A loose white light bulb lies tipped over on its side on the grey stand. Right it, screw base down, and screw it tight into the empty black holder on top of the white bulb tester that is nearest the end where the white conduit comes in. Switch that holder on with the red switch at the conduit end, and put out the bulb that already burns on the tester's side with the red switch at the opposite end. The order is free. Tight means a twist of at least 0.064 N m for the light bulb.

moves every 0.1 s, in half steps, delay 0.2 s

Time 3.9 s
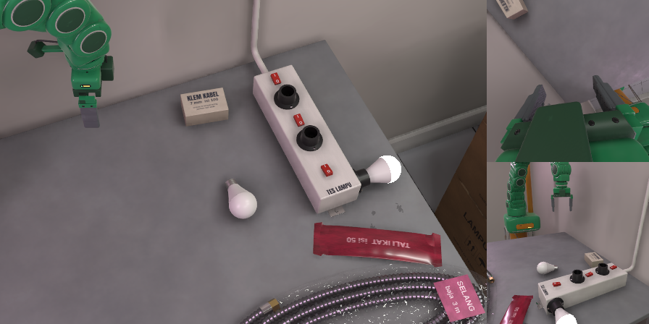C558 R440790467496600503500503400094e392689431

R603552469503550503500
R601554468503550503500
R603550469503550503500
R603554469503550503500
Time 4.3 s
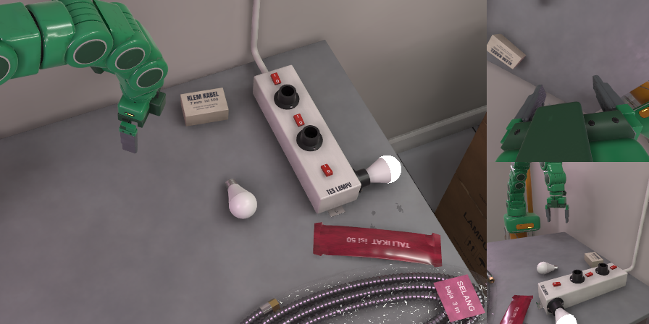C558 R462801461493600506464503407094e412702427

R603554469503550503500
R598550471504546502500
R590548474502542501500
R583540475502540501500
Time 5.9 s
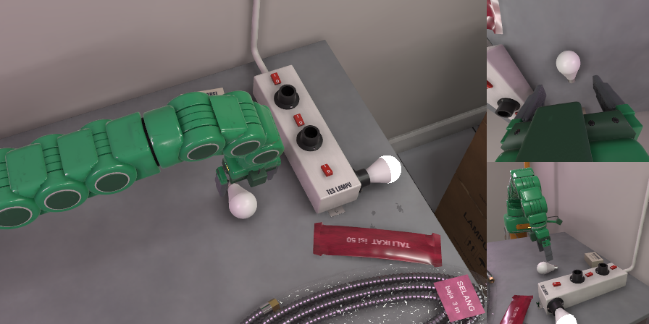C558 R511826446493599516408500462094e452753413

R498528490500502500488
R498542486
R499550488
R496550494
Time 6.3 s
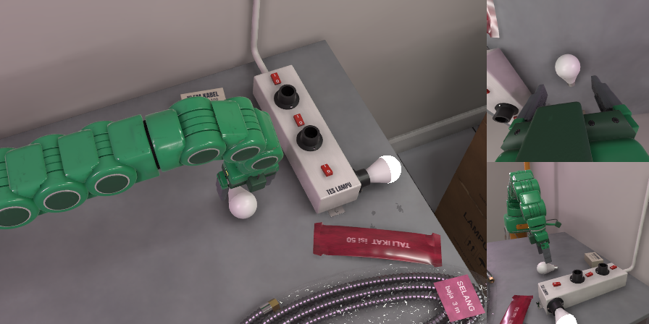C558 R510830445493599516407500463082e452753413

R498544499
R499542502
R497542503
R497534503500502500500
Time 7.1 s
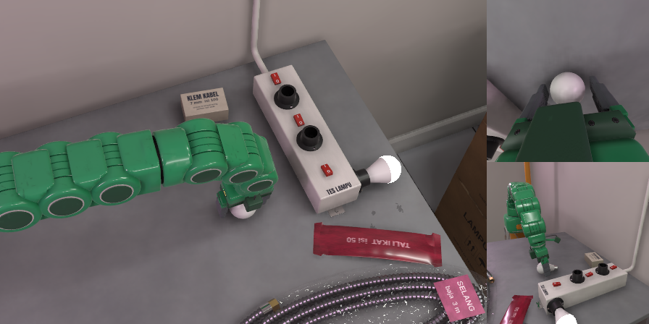C558 R510847445493599516407500463082e453761413

hold
hold
hold
hold
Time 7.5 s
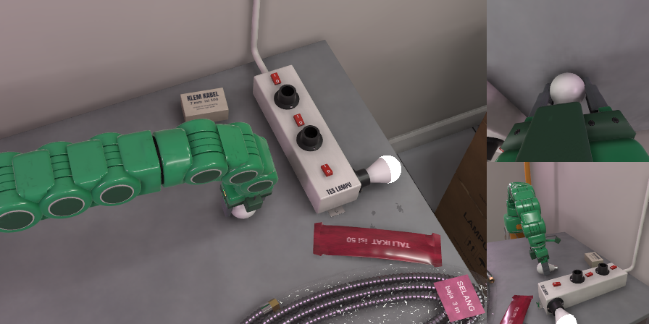C558 R510847445493599516407500463059e453762413

R500500500501500498495
hold
hold
R500486500500498500500
R500472500499494497500
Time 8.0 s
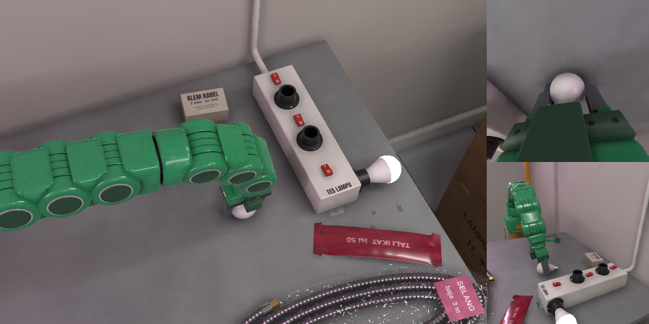C558 R510847445494599516407501463059e453761413

R503454503499486488500
R506438511499480482500
R508428517500472476500
R511430520500464471500
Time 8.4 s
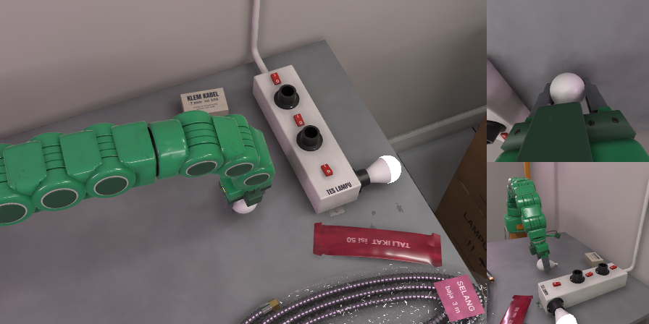C558 R510840445499599515410506456059e451755413

R513430525499460467500
R515438531497460466500
R518446534497460466500
R520456544500460465500
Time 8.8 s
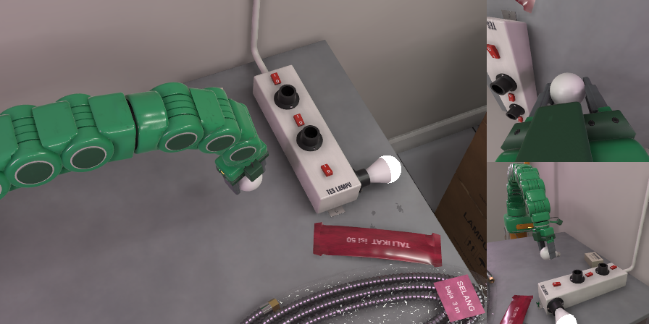C558 R513825450517597517428524435059e444738415

R522462545500462465500
R523462547500460465500
R522462549500460465500
R519464550500460465500
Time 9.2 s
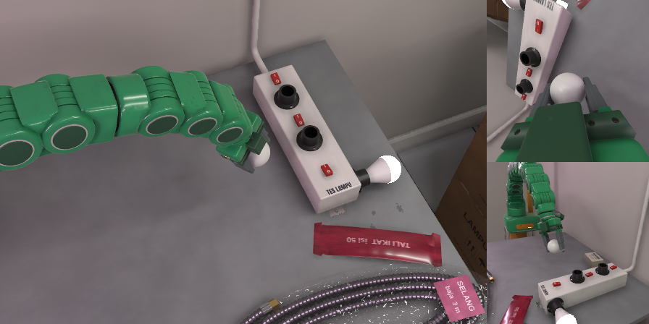C558 R517816459535591524459537417059e437730418

R519464550500460465500
R521464551500460465500
R520468553500460465500
R522476554500460465500
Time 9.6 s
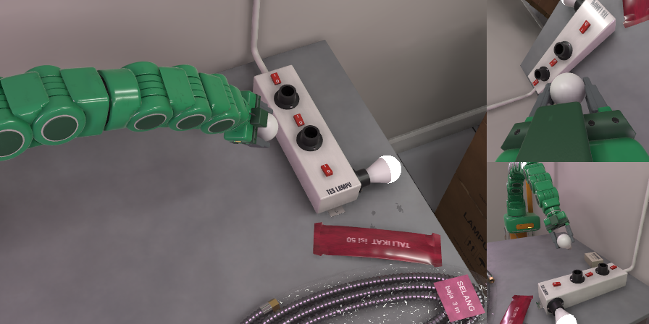C558 R522808470548580536496543410059e433727420

R522488554500460465500
R524496554500460465500
R524500554500460465500e523550493
R523504556502460466500
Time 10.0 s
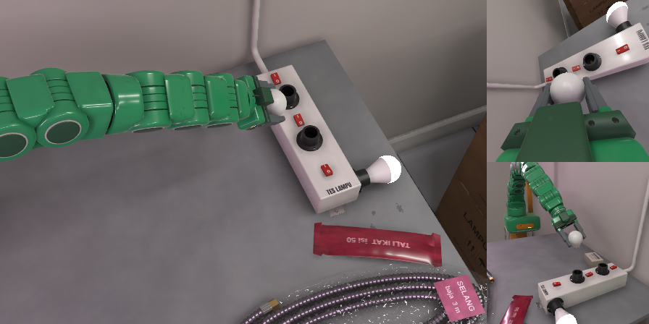C558 R526804482554567551534538414059e434730421

R522508564502452461500
R522506573503448458500
R521504566504454462500
R521500557504458467500e543592486
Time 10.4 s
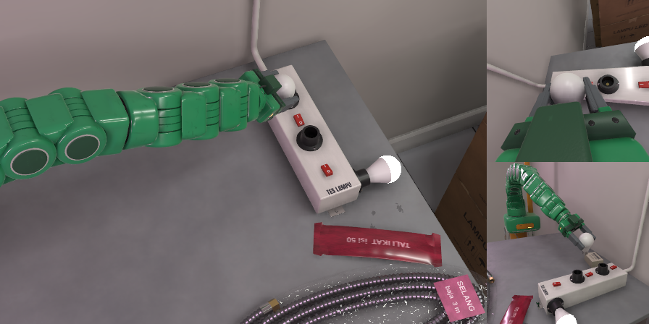C558 R531805493552556565565524428059e439740420

R518506554505462469500e541594496
R518510543505470474500e533594504
R512516532504478482500e524582506
R510512517503488488500
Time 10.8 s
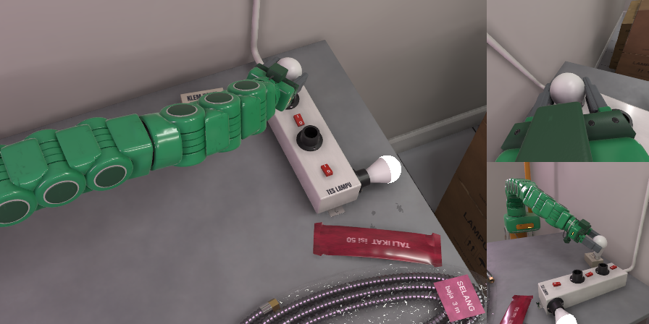C558 R535806505543544579586507450059e448759419

R505506509502494495500
hold
hold
R500500500
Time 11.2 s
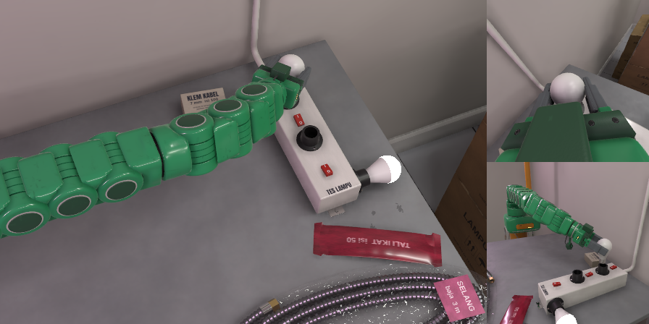C558 R536808508539540583590501457059e452771420

hold
hold
R500504504499498497500
R501508507
R500510504
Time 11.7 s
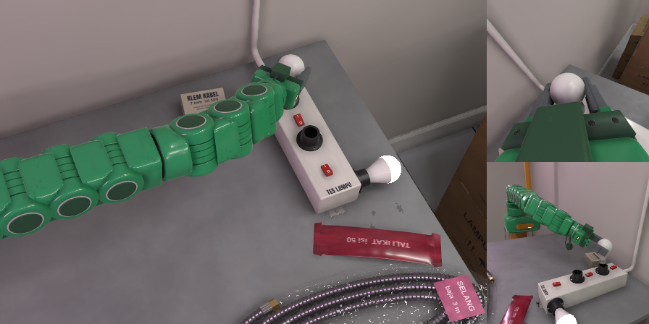C558 R537808509539540583590501457059e452772420

R502508501
R501508498
R500506500
hold
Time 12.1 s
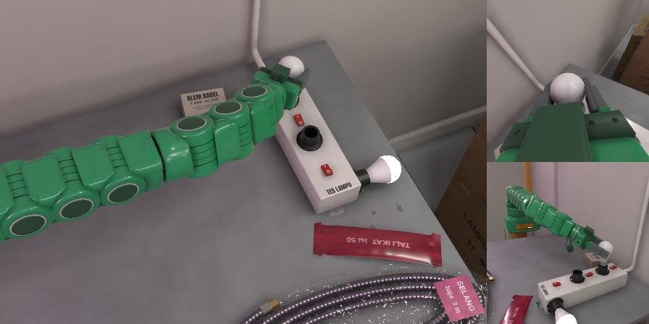C558 R537811510538540583591500458059e452775421

R499500502
hold
hold
R500506500
R501512498
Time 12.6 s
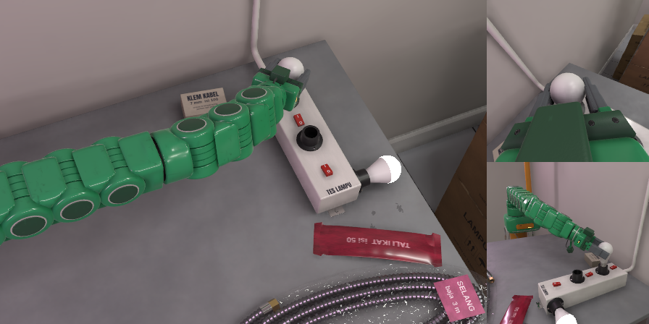C558 R537811510539540583591500458059e452776421

R501512498
R498510499
R497508501
R499506502500502500500
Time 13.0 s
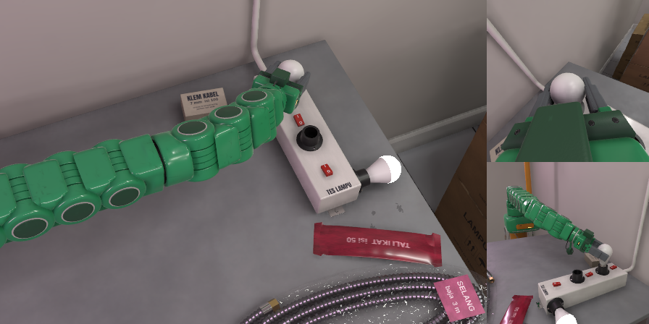C558 R537813509539540583591500458059e452778421

R501500503500512500500
R502500501500524500500
R502500501500532500500
R502500501500536500500
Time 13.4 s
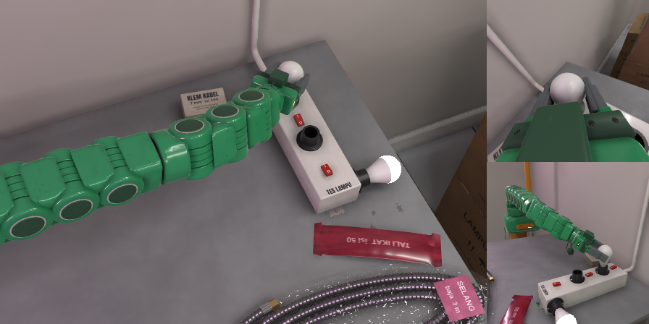C558 R537814509544540580588500452059e451776421

R501502498501536503500
R500502500501536503500
R500502500501536503500
R500502500502534501500
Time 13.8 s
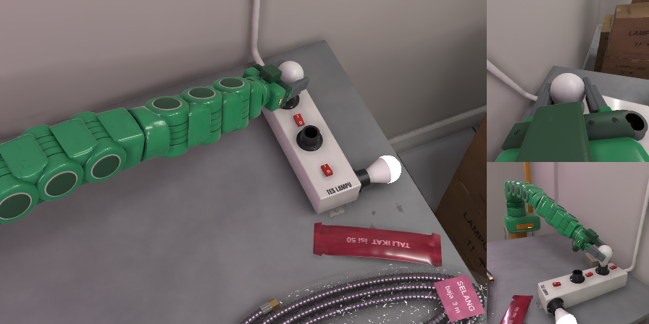C558 R538814509565540565571499430059e443766427

R500502500502532501500
R499502502502530501500
R497502501504530502500e471494560
R499500502504532502500e472506558
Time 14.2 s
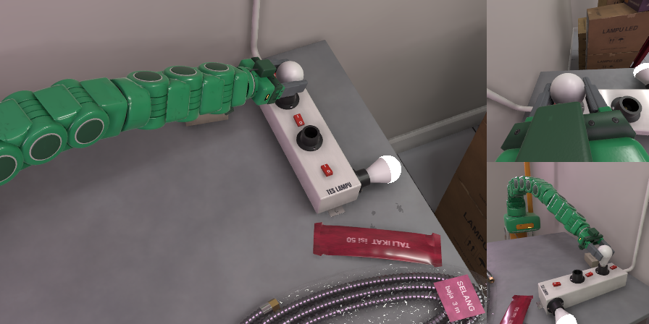C558 R538814508579540546551498414058e435760440

R497500501502536501500e471516560
R497500501502536501500
R497500501504536502500
R497500503504534502500
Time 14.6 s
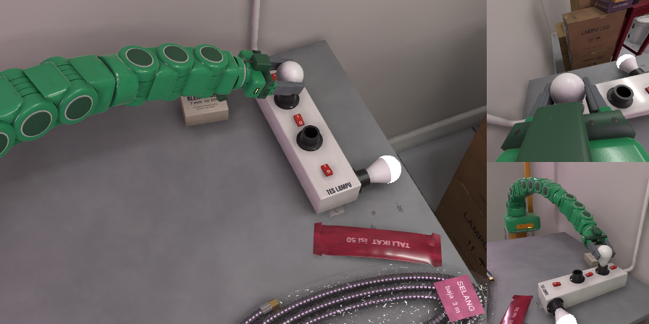C558 R539814507589539524527498404059e429761453

R498500504504528502500
R498500505504524502500
R497502507504518502514
R497502507
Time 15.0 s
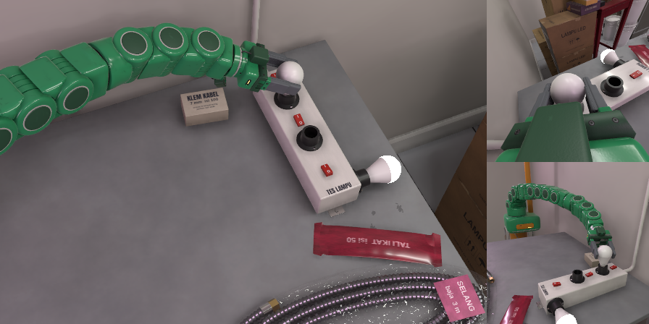C558 R539814506592539501502498400058e425770465

hold
hold
hold
hold
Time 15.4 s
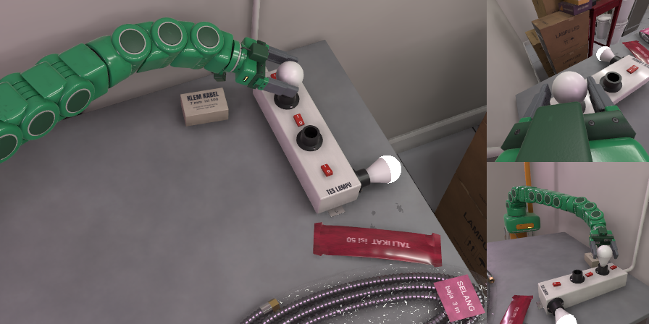C558 R538815507592540497497499400072e424777468

R500498500501490498500e506470481
R500498500502480496500e513450460
R501500498502476496500e516452450
R499498497501474498500e516460448
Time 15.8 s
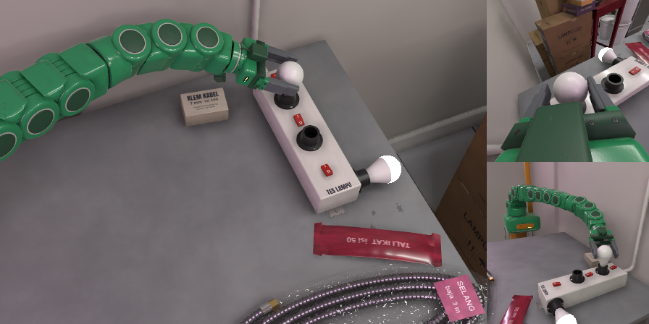C558 R539814507592538501501500400072e424774467

R500496500501468498500
R500500500502466496500
R499500502502468496500
R498500504503468497500
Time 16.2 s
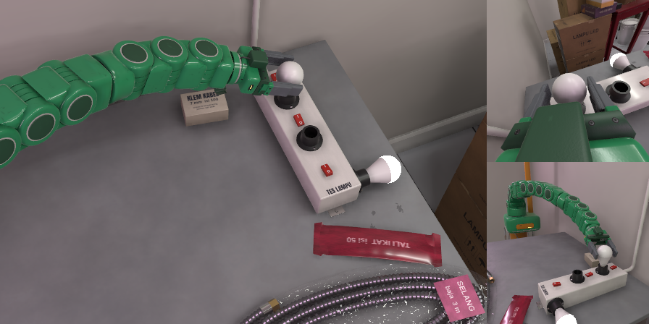C558 R539813507592535520522500402072e427766456

R501496503503468497500
R500498504503466497500
R498498504503464497500
R498496504504462495500
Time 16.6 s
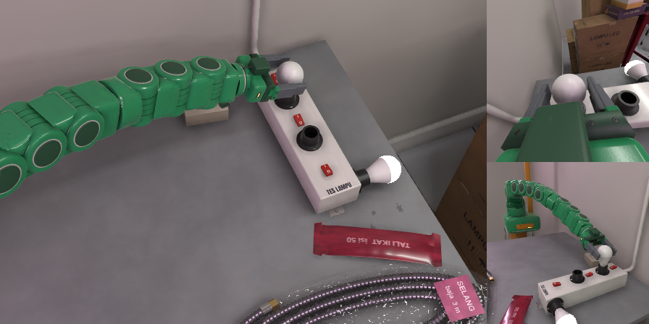C558 R538813508586532540542500409072e432767442

R498494505505458493500
R498498504507456494500
R497496503507458494500
R497496501507458494500
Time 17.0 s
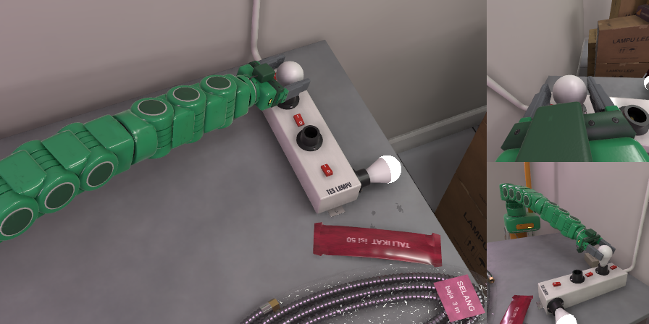C558 R538813509573528562565500424072e438774427

R497498503509458495500e545556457
R498498499509460495500
R495502502508464497500
R498500499505476498500
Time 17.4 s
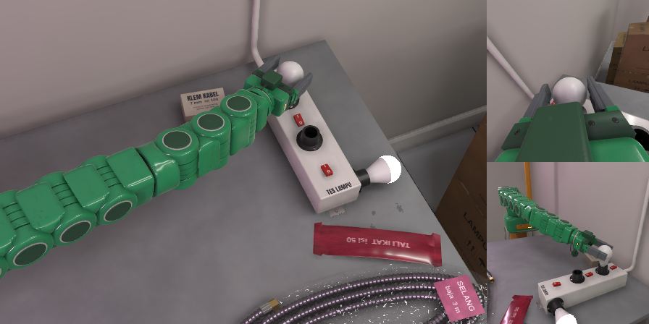C558 R537812510552523582584500446072e447784416

R498502499
hold
R500500500501498498483
hold
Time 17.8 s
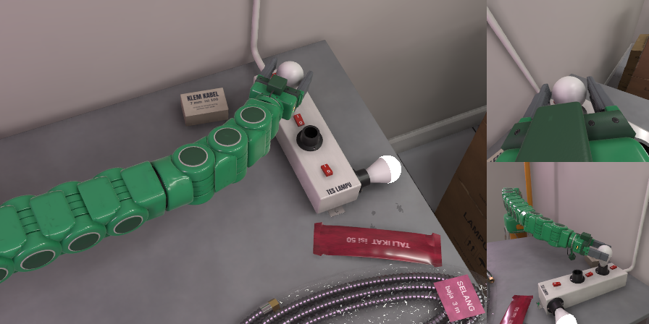C558 R537812510541521589591501458072e452791414

R501500498500500500500
hold
R499500502500502500500
R502500501502514501496e487480501
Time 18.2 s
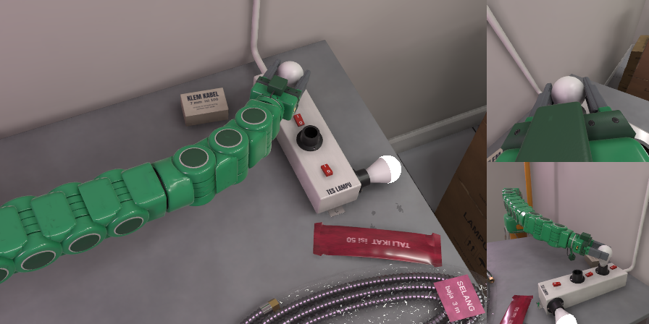C558 R537812510541520589591500458059e452792414

R503500499500528500500e472472503
R503500499499534502500
R502500496501536503500
R502500496501536503500
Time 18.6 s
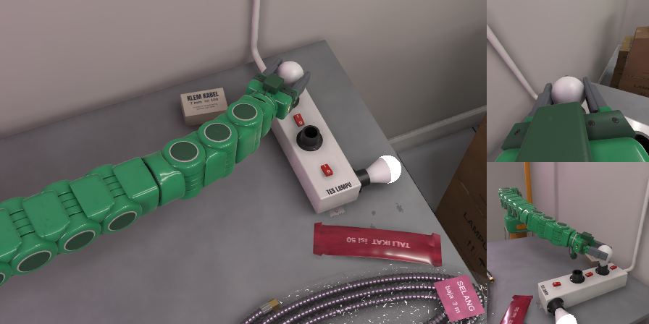C558 R538812510554520582584499445059e449788414

R502500496501536503500
R500500496501538503500
R500502496501538503500
R500502496503538503500
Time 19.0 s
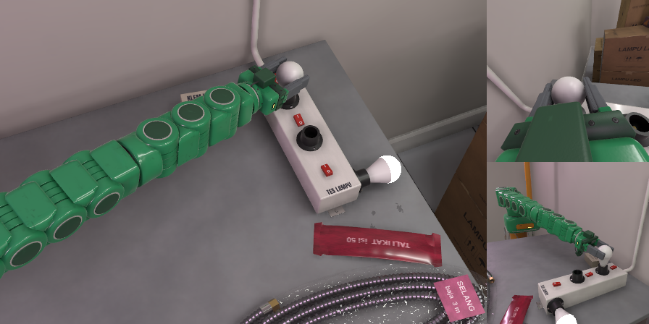C558 R538812509572520566568499426059e440786420

R500502496503538503500e471488561
R500502496503538503500
R500502496503538503500
R500502496503538503500
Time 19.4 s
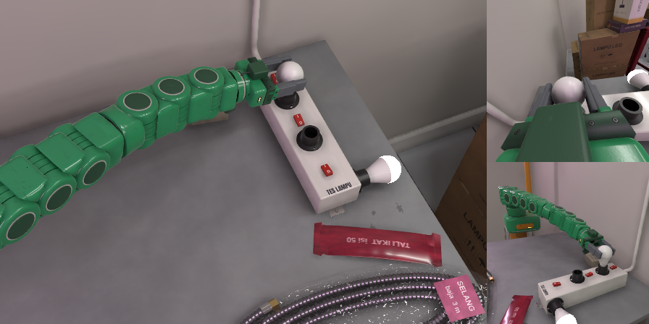C558 R539812508590520539540499408058e433782433

R500502496504538502500
R500502496504534502500
R499502497504530502500e485528563
R499504497504526502514e485536559
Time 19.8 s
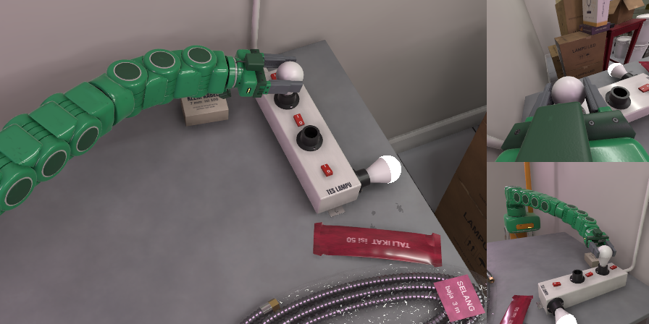C558 R539812506597520512513499401058e428782450

R498504499502516501500e489526539
R499500502502506501500
R500496500
hold
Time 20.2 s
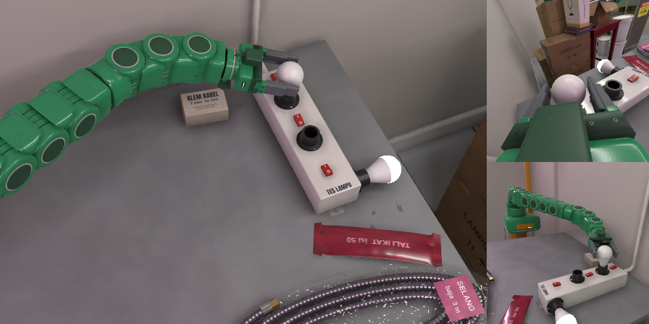C558 R539813506598521497497500400072e425788461

R502498501500490500500e506476481
R501498503500480500500e512458457
R501496503502472501500e513450445
R498504504502466501500e517460433
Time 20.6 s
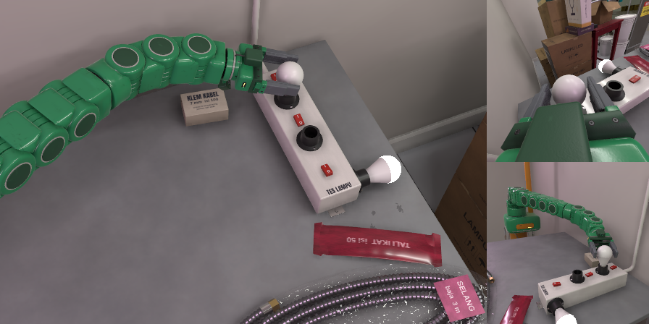C558 R539812506598521501501500400072e425786461

R500498504502462501500e521472422
R498502504499460502500e525490415
R498500505499458502500
R498500505502458501500
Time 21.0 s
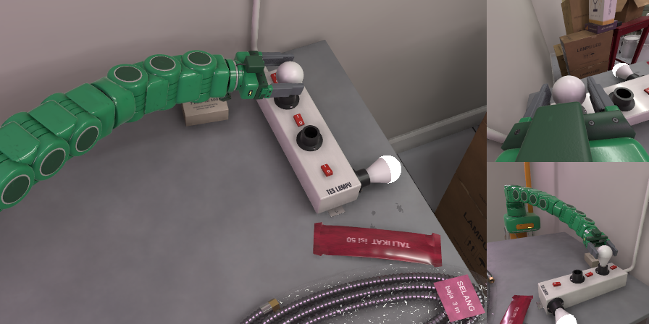C558 R539812507595520525525500403072e429779447

R498500505502456501500
R496500505500456500500
R496500505500458500500
R498498505502458501500
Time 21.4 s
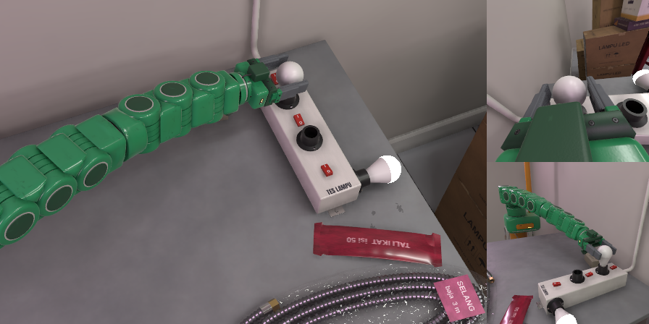C558 R538812508584521551552501415072e434781431

R497498503502456501500
R495502502501456498500e544530454
R495502502501458498500e546528466
R497496503503462499500e543528477
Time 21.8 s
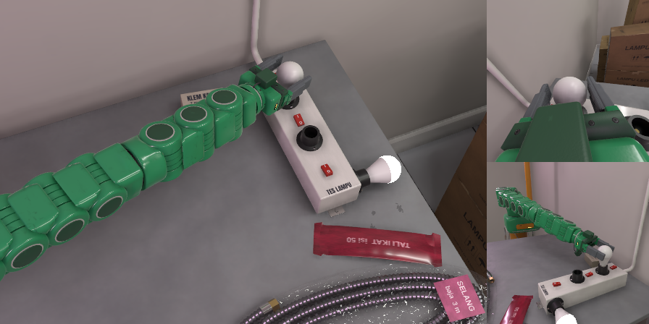C558 R538812509565521573574501433072e442786418

R497498501500464500500e540532489
R496502500500472500500e529530498
Re515520500
hold
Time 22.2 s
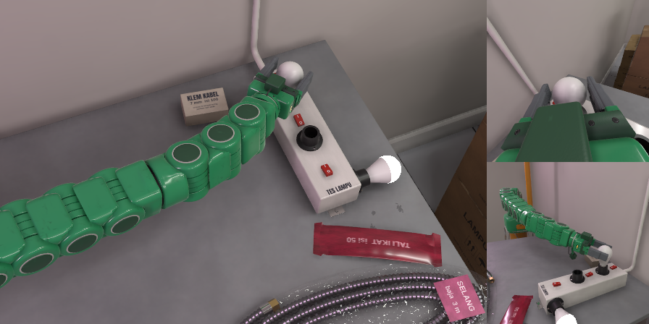C558 R537812510546521586588500452072e450790414

hold
R500502500500498500483
hold
hold
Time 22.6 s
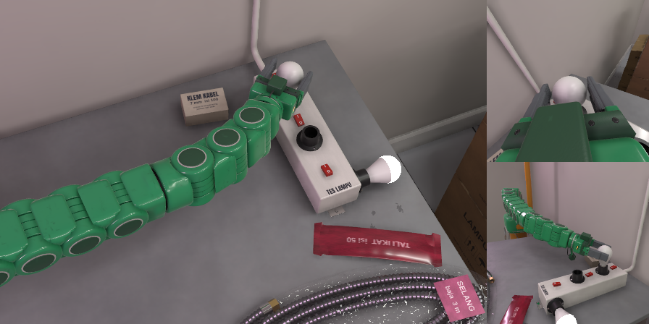C558 R537812510541521589591501458071e452793414

hold
R499498502500506500500e494486499
R502498501500520500496e480472500
R503498499500532500500e467470505
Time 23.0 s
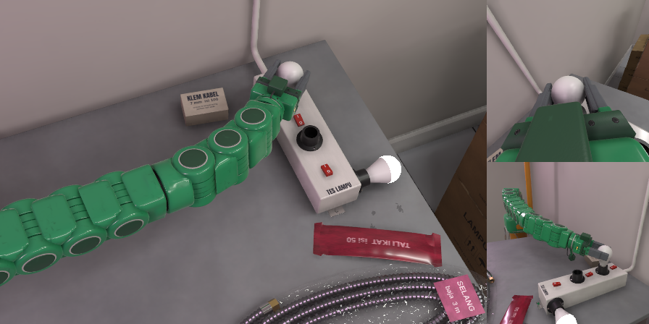C558 R537812510541521589591501458058e452793414

R503498499500536500500e461476513
R502498496502536501500
R502500496501536503500
R502500496501536503500
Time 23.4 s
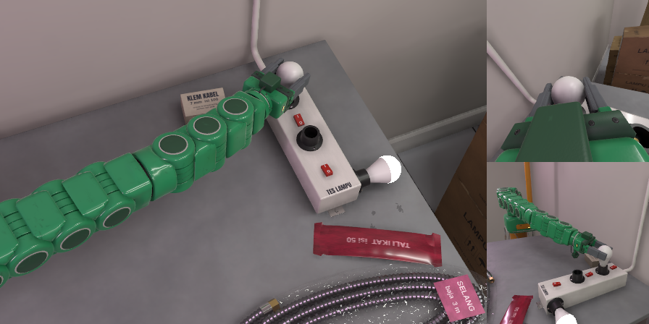C558 R538812509562520576578499437058e446788415

R500500496501538503500
R500500496501538503500
R500500496503538503500
R500500496504538502500e472490564
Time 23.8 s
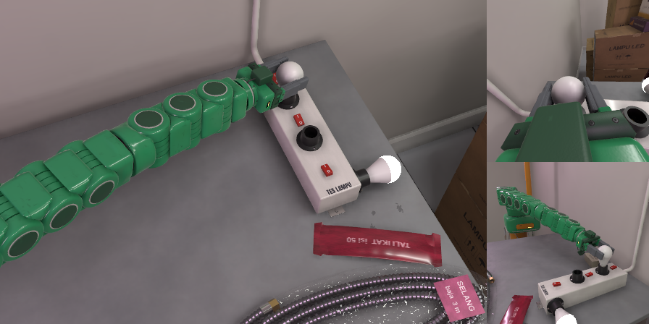C558 R539812508579521558560499420058e438784424

R500502496504538502500e474496569
R500502496502538501500e476498575
R500502496502538501500e479502578
R500502496504538502500e480512579
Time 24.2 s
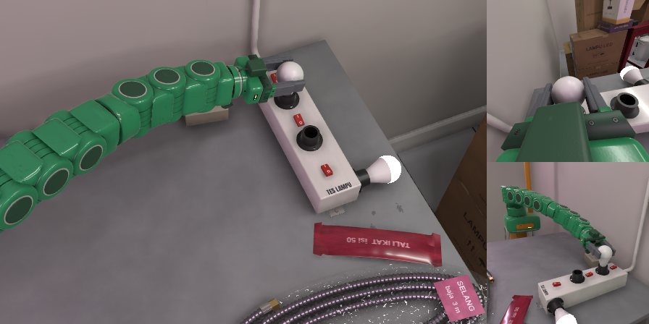C558 R539812507593520530531499405058e431780439

R500502496504534502500e482522571
R499502497504530502500e485530563
R499502497504522502514e488530552
R498504499502512501500
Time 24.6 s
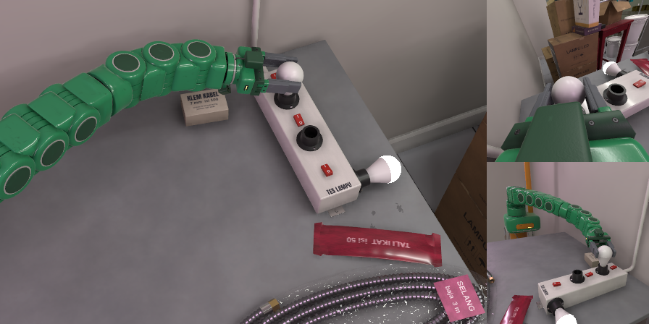C558 R539812506598520504505499400058e426782455

hold
hold
R503496499
hold
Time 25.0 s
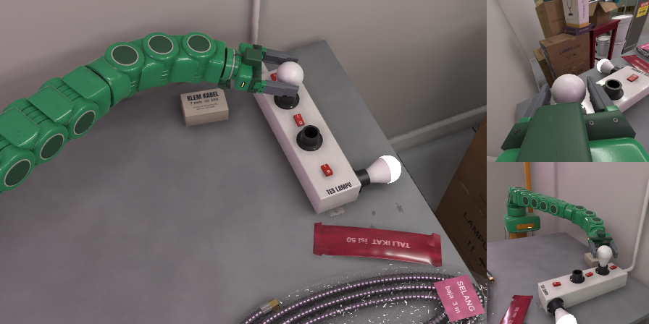C558 R539813506598521497497500400072e425787463

hold
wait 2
R499498502500488500500
R499498502500476500500
R499500502502470501500
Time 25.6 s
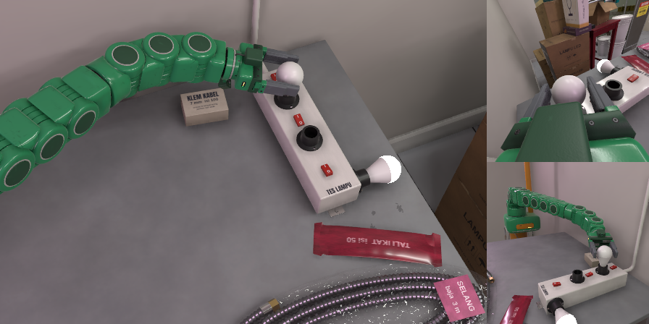C558 R539812506598521497497500400072e425787462

R498502504501466503500
R499498506499462502500
R498502504499460502500
R498504504500458500500
